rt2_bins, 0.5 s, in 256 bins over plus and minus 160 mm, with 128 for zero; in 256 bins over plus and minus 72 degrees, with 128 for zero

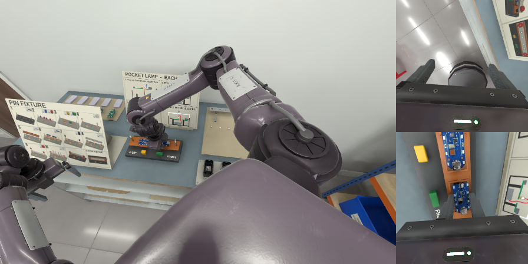R 510 -265 60, 17 -26 -95, 52 -79 31, 30. L 622 128 106, 0 0 -100, 0 -100 0, 110. Base. Head -49 52. Camera 106 -59 681, 40 -47 -79, -76 -65 0

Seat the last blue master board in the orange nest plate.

0 128 129 127 128 128 128 255 128 128 128 128 128 128 0 128 128 128 128 128
